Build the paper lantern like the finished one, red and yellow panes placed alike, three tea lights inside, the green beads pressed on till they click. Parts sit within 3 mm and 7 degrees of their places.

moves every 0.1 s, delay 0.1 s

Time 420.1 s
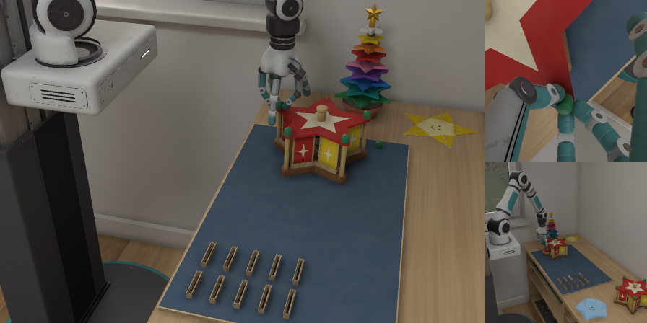C533 R524667574500600500416500554015t500483646i589471645m508512646r491513647l411471645e464523554

Rm501501500r499501500
Rt500497500m502502500r498502500
Rt500498500
Ri506498497m502503500r498502500l494498497
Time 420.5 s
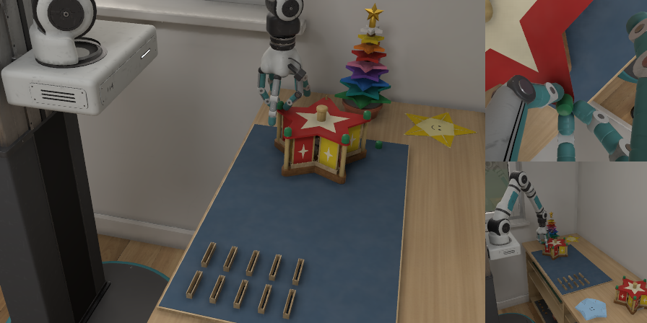C533 R524667574500600500416500554019t500481646i589471645m509513646r489515647l411471645e464523554

Ri515495492m502503500l487496492
Rt500499500i516495491r499501500l484495491
Ri514496491l485495490
Ri507498494r500501500l488496491
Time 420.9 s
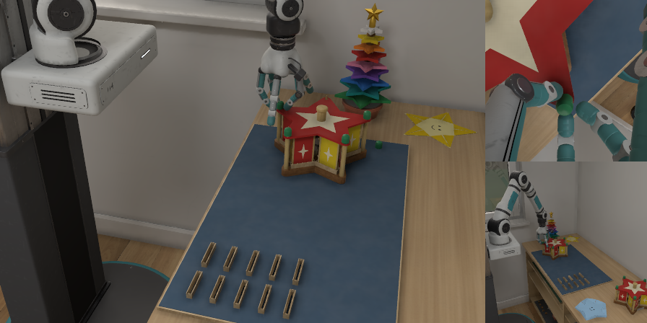C533 R524667574500600500416500554023t500480646i604466637m511516646r488516647l396466636e464523554

Rl492497493
Ri504499497
R498496500
R498492500t500500501i505498496
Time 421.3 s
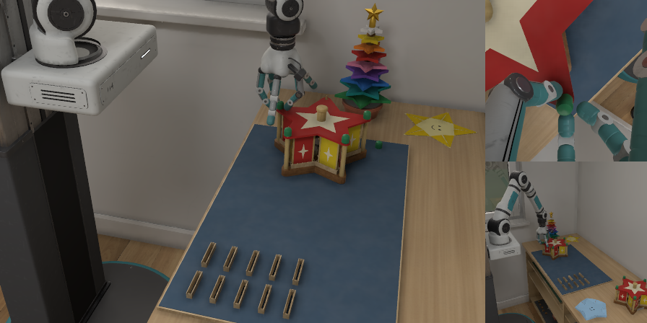C533 R524666574500600500416500554024t500480646i607466635m511516646r488517647l388463630e464523554

R499489499t500502501i506498494m499498501r502497500l499500499
R500488498t500504500i505498495m498497500r503496500
R500489498t500505500m498496500r503496500
R499492499t500506500m497496500r503495500
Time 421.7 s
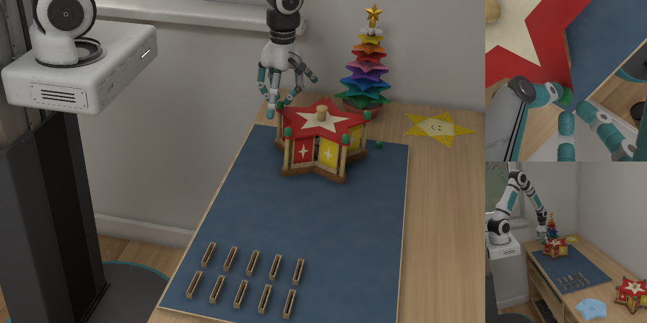C533 R524662574500600500416500554018t500483647i612464630m510514647r490514647l387463629e462521553

R499496500t500505500m497496500r503495500
R499498500t500505500m497496500r503495500
Rt500505500m497496500r504495500
R499501499t500505500m497496500r504495500
